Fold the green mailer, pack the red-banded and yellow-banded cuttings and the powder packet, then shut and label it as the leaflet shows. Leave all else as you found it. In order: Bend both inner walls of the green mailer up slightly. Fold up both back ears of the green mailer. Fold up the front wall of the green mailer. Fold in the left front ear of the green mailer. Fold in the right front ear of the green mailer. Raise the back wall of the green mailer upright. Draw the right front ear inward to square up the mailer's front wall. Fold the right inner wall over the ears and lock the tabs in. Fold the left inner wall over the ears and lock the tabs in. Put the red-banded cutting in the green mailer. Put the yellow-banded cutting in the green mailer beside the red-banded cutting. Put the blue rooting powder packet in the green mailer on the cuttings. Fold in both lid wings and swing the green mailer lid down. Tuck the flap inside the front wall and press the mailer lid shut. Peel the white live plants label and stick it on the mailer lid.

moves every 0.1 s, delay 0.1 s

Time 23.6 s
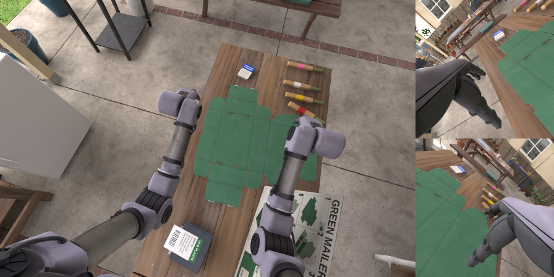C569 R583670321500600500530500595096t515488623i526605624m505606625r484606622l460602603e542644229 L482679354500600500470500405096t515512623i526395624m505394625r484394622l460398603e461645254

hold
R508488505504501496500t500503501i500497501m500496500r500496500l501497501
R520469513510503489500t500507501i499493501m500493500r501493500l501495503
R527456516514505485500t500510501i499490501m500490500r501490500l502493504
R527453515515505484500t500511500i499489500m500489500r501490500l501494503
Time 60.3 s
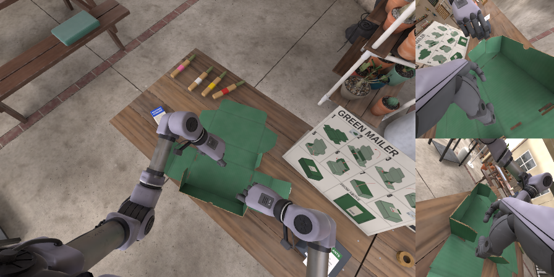C569 R538676265504596528407493536019t516523609i523569610m505543575r489540567l473538559e560648169 L502680303499600504409498542032t515486611i524422612m505456575r489460567l473462559e447650246

R500528502t500498500i500499500m500500499r500500499l500500501 L482499545505496497500t500497500i500503499m500500499r500500499
R500530500t500502500i500497500m500501500 L483499544505496496500t501486496i499514495m500500497r500500497l500500498
R500525499i500499500m500500501r500500501l500500501 L484501542505496497500t500498500i500502500m500500499r500500499l500500501
R500514499t500507498i499494498m500500499r500500499l500500498 L490514526504498498500t500497499i499504499l500500499
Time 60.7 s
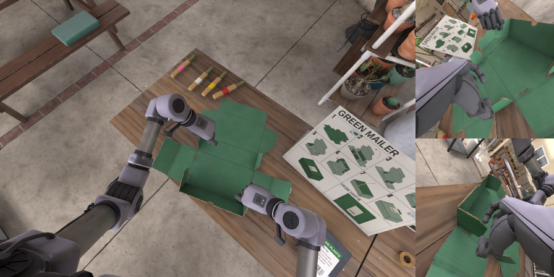C569 R539687266511595529406500535017t516523609i523567609m505544574r489540565l473538560e553649169 L495679323504599511407500536015t516475608i523433608m505456573r489460565l473462558e438646260

Rt500500499i500499500m500499500r500500501l500500499 L497529508t500493498i499507498m500500498r500500498l500500498
R501501499t500501500 L500532499t500502500i500501501m500500501r500500501l500500501
Rt500504499i500497499m500500499r500500499l500500499 L501525499t500500501i500501502l500500501
Rt500499501i500499501m500501500r500500501l500500501 L500513500t500500502i500501503l500500502
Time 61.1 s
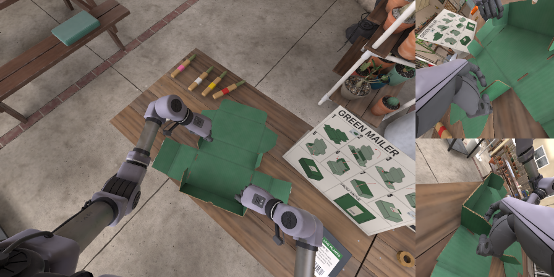C569 R539689266511595529406500535013t516526608i523565609m505543574r489540566l473538559e553649168 L493690327505599513406500535010t516472607i522437608m505456573r489460565l473463558e436645262

Rt500502501i500496501r500500501 L500504499i500504501
Rt500503501i500497501m500500501r500500501 Lt500496500i500505500
Ri500495500 Lt500495500i500506500
Rt500504500i500495500 Li500505500
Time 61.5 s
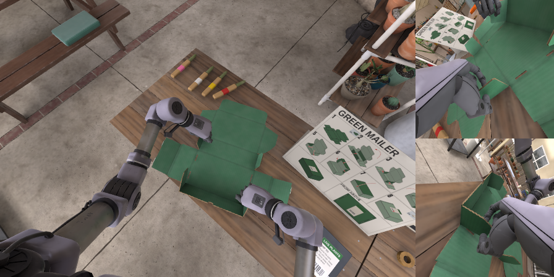C569 R539689266511595529406500535008t516529609i522561610m505544574r489540567l473538560e553649168 L493692327505599513406500535007t516470609i522440610m505456574r489460566l473462560e437645262

Rt500504500i500495500 Li500505500
Ri500495500 Lt500497500i500506500
Rt500503500i500495500 Lt500496500i500505500
Rt500504500i500495500 Li500504499
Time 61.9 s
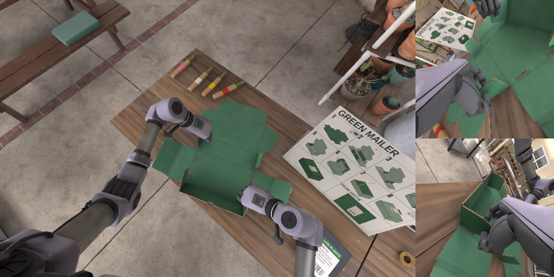C569 R539689266511595529406500535001t516533609i522555610m505543574r489540566l473538560e553649168 L493692327505599513406500535000t516466609i521447610m505456574r489460566l473462560e437645262

Rt500504500i500496500 Lt500498499
Rt500505500 Lt501490494i499509493m500500498r500500498l500500498
Rt501506496i500494495m500500499r500500499l500500499 Lt503482489i499516487m500500497r500500497
Rt502515491i499486489m500500497r500500497l500500497 Lt504478486i499520483m500500497l500500497
Rt504522485i499479482 Lm500500497r500500497
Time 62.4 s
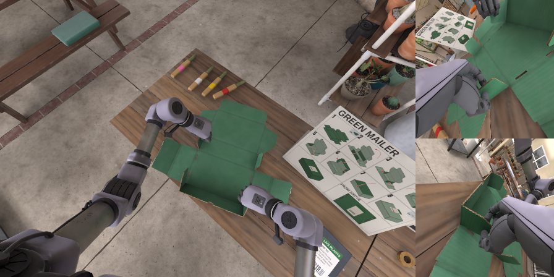C569 R539689266511595529406500535000t516537609i521551610m505543574r489540566l473538560e553649168 L493692327505599513406500535000t516464608i521449609m505456573r489460564l473462558e437645262

Rm500500497r500500497 Lt504478486i499521483m500500497r500500497l500500498
Rt504522486i498478482m500500497r500500497l500500498 Lm500500497l500500498
Rt504521487m500500497r500500497l500500498 Lm500500497r500500497l500500498
Rm500500497r500500497l500500498 Lm500500497l500500498
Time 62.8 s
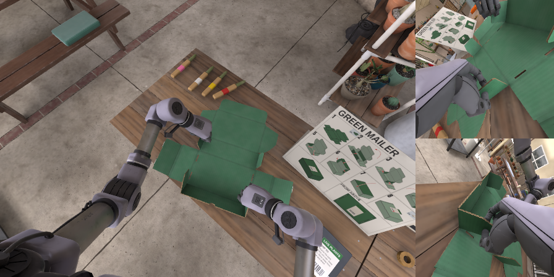C569 R539689266511595529406500535000t515538608i521551610m505544570r489540563l473538557e552649169 L493692327505599513406501534000t516464608i521449609m505455570r489460561l473462556e437645261

Rm500500497r500500497l500500498
Lm500500497r500499498l500499498
Rm500500497r500501497l500501498
R502503503
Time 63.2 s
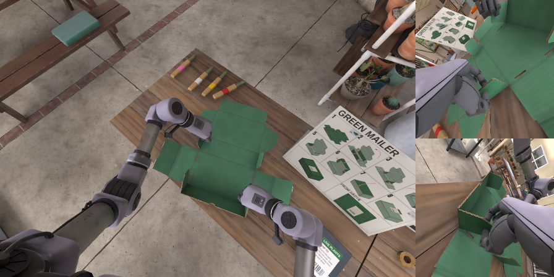C569 R539689266511595529407499535000t515538608i521551610m505544567r489540559l473538554e552649168 L493692327505599513406501534000t516464609i521449609m505455567r489460558l473462554e437645261

R504506507m500500497l500501498 Lm500500497r500499498l500499498
R505510511m500501498r500501499
R506513513
R506516513m500501499r500502499l500501499 L498498499502501500500
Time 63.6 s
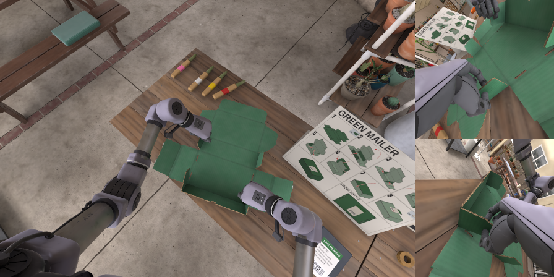C569 R540690269510595529407499535000t515538608i521551609m505544564r488541557l473539552e552650172 L493692327505599513406501534000t516463609i521449610m505455563r488458556l472461551e437645261

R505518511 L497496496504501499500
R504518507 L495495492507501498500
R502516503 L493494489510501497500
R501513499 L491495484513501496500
